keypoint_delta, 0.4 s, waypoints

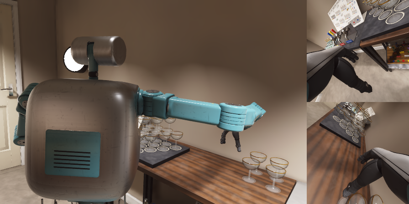R 407 375 1024, 0 100 0, -42 0 91, 96, tips 15 -9 124, 21 103 125, 4 103 125. L -343 463 1140, 0 100 0, -4 0 -100, 88, tips 15 5 124, 21 -98 125, 4 -98 125. Base. Camera 555, 1 16 99, 100 -4 0

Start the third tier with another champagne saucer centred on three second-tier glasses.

R499500501t500500500m500500500 L499500501501501500501501500t500500500i500500500m500500500 B473439543
